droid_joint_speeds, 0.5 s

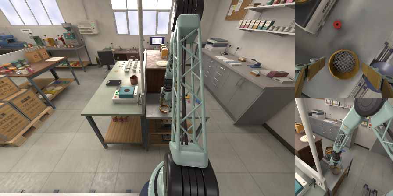R joints 46 46 116 0 19 -120, 512 -492 41, 0 0 -100, -97 26 0, 134. Torso joints 224. Base. Camera 46 154 805, 59 -50 -63, -65 -76 0

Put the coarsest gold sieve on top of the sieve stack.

[0.00, 0.00, -0.01, 0.00, 0.01, 0.00, 0.47, 0.000, 0.000, 0.000, 0.000]
